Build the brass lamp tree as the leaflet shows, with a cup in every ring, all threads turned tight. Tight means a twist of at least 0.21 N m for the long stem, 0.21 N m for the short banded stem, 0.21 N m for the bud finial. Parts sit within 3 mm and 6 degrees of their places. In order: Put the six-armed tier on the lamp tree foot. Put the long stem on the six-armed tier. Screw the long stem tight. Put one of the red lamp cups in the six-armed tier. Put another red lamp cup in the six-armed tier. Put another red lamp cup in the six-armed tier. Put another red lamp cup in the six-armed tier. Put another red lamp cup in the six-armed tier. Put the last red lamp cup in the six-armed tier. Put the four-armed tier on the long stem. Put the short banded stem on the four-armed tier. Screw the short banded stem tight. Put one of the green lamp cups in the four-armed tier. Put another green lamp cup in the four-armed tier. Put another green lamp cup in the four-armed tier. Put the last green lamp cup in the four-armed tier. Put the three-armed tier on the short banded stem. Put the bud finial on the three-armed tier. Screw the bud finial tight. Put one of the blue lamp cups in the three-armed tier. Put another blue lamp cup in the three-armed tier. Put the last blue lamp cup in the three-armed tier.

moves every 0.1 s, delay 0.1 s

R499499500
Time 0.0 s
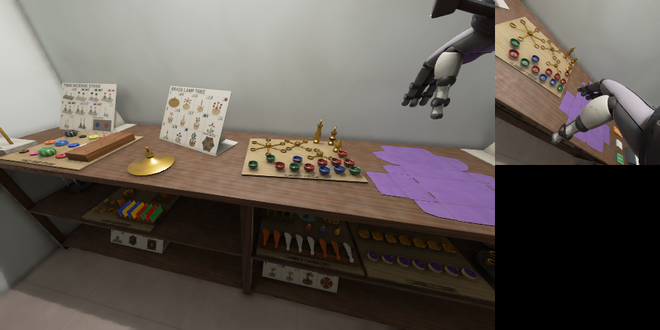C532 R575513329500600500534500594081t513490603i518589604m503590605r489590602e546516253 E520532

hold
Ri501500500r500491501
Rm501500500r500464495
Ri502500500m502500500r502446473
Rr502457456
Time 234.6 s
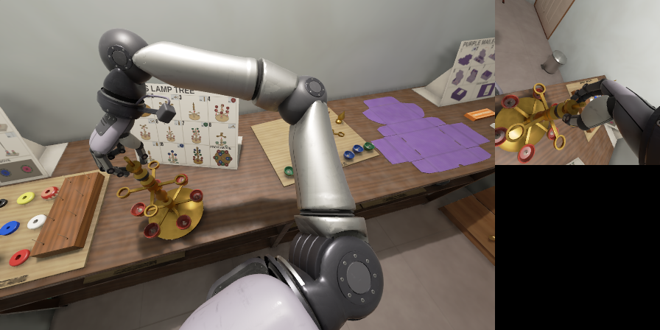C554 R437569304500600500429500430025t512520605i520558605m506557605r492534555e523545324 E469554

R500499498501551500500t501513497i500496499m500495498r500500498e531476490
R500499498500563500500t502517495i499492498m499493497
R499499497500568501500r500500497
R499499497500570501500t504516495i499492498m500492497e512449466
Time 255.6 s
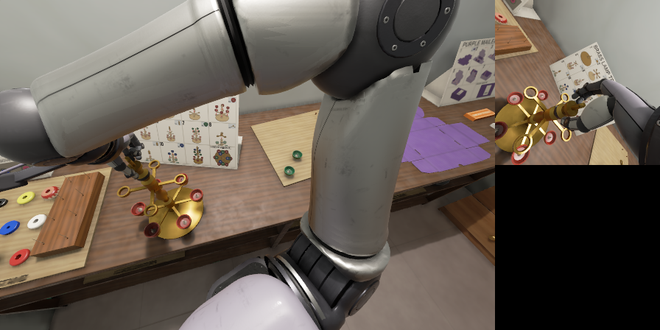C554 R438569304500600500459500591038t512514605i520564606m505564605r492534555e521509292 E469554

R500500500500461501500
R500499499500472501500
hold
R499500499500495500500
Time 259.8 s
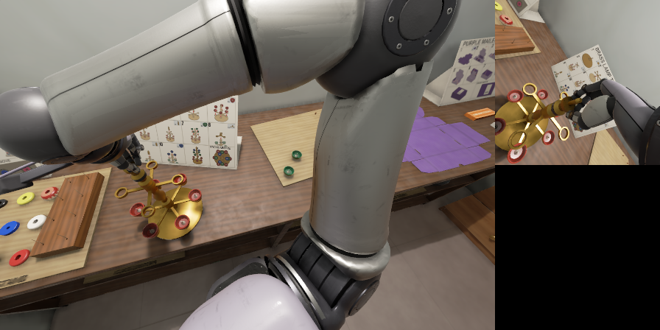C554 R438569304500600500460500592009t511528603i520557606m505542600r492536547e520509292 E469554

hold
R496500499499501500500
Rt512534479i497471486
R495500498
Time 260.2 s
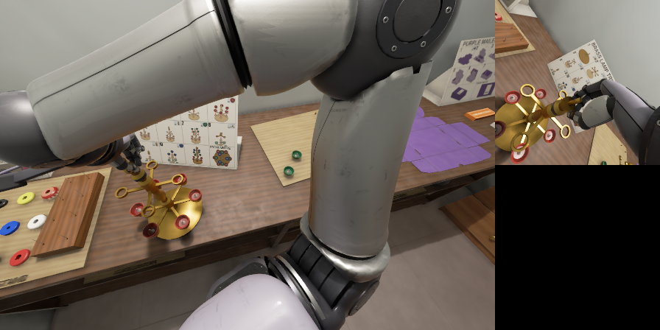C554 R438569304500600500466500594008t509529602i519557606m505543600r492536547e519509291 E469554

hold
R498500499500500500500
hold
Rt512534479i495470485m500501501
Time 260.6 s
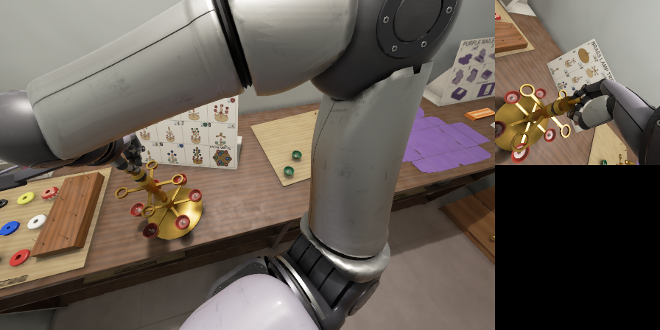C554 R438569304500600500467500594008t510529602i521557606m505542601r492536547e519509291 E469554

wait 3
Rt507519492i497484494
Rt500499500i500499500m500500499
Rt500499500i500501500m500502500
Rt501498500i500502500m500503501
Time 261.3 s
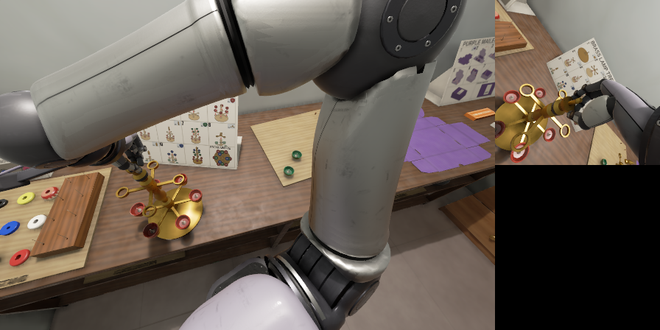C554 R439569304500600500467500594010t509528603i521557606m505543601r492536547e520508291 E469554

R495499498500499500500t501498500i500504500m500505501
Rt502492500i500507499m501513502r500499502
Rt503484501i500512499m501523504r500499504
Rt503487501i499507499m501529504r500498505
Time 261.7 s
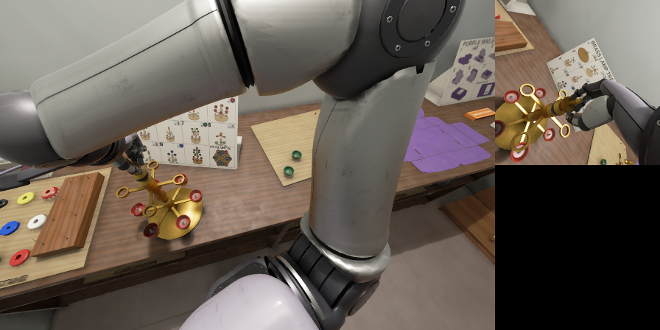C554 R439569304501600500467500594017t510524603i521562606m505545600r492536547e520509291 E469554

Rt502493501i499502500m501524503r500499505
Rm500506501r500499504
R500500499m500496501r500500503
R498500498i500499500
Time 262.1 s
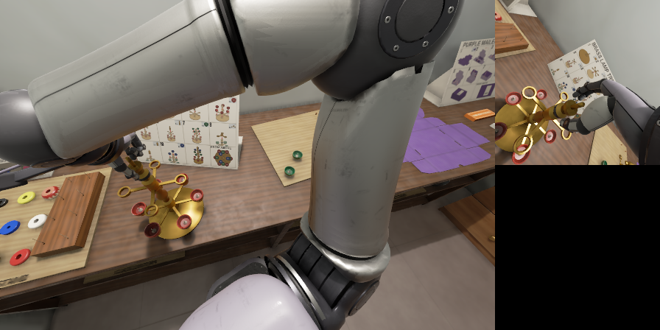C554 R438569304500600500466500594047t512511604i520568605m506574605r492534554e520509291 E469554

R496500498m500496500
hold
hold
hold
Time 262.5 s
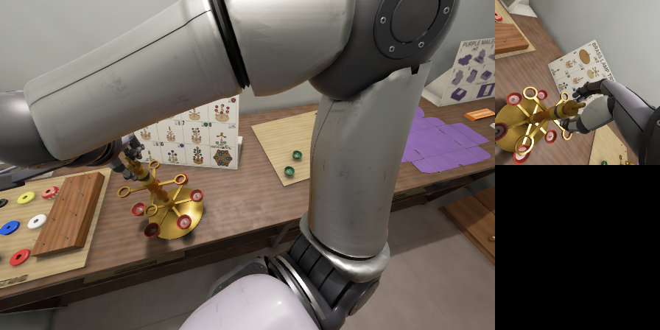C554 R438569304500600500466500594043t513511604i520567605m506567605r492534555e520509291 E469554

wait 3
R500500500
hold
hold
R500499500
hold
R500499500500499501500
hold
hold
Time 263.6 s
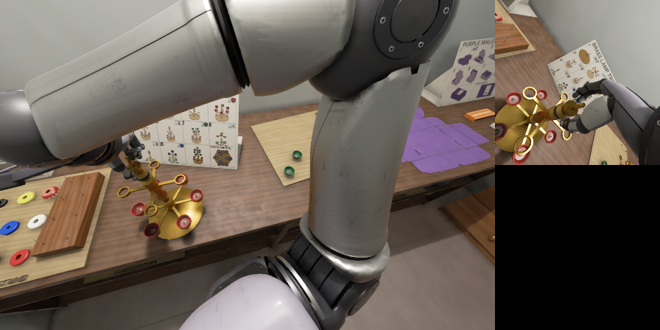C554 R438569304500600500466500594043t513511604i520567605m506567605r492534555e520509291 E469554

hold
hold
Rt500504500i500498500m500498500
Rt501516498i499492499m500492498r500500499
Rt500505500i500497500m500497500r499500500
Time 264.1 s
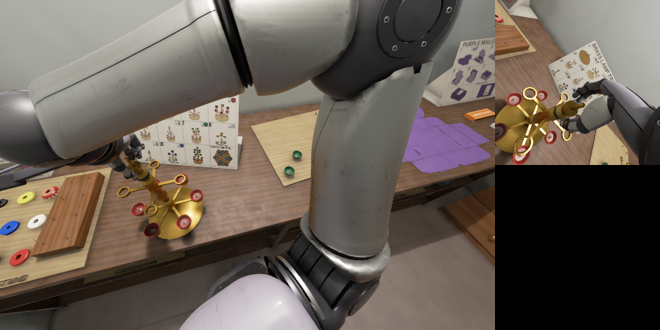C554 R438569304500600500465500594042t513512604i520567605m506567605r492534555e520509291 E469554

Rt501517497i499491499m499491498r500500498
R499500500t499494501i501502501m500502501r500500501
R499500500t499492501
R499500501500494499500t499490500
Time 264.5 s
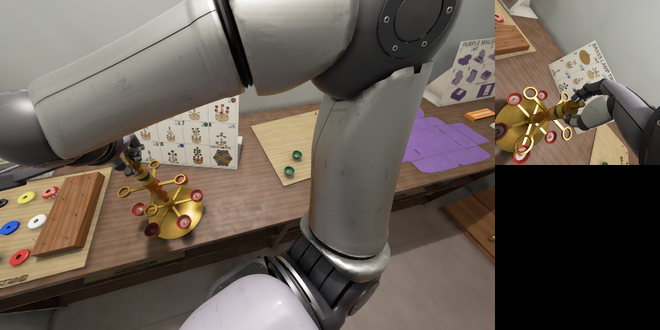C554 R438569304500600500465500594026t513521604i519559605m505559604r492534554e520509291 E469554

R499500500500483499500t500496500i500502500
R500500499500469500500t501500500m500501500
R500500499500456500500e530520535
R500500500500448500500
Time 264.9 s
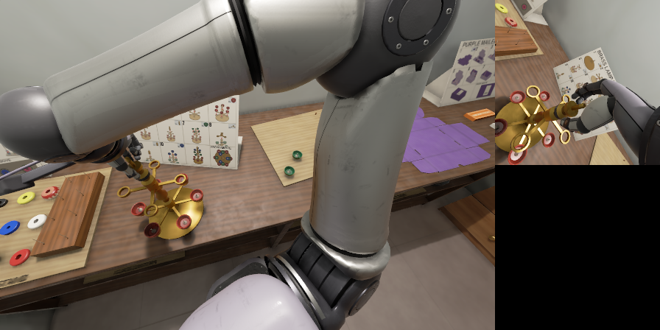C554 R437569304500600500450500587038t512513604i520564606m505564605r492534556e523510294 E469554

R500499500500443500500t500501500
R500499500500446501500e522539542
R500499500500453501500
R499500501500466501500
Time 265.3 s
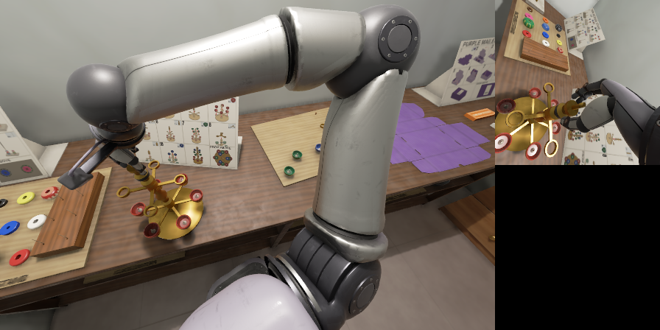C554 R437569304501600500409501541037t513514605i520564606m505564605r492534556e533520308 E469554

R499500500
R499500499500492500500
hold
hold
